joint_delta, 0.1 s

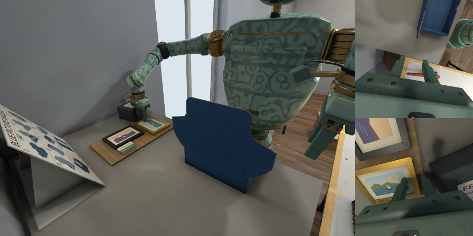R joints 69 80 -84 96 107 -83 44, 400 -492 31, 0 0 -100, -6 -100 0, 36. L joints 96 44 -77 88 137 -118 -5, 524 224 241, -1 -17 -99, -100 1 1, 45. Torso joints 348. Base. Camera 915 194 474, -67 -57 -48, -62 78 -5

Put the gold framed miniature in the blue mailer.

R497499499497497505498501 L500499500499500500500500 B500500500
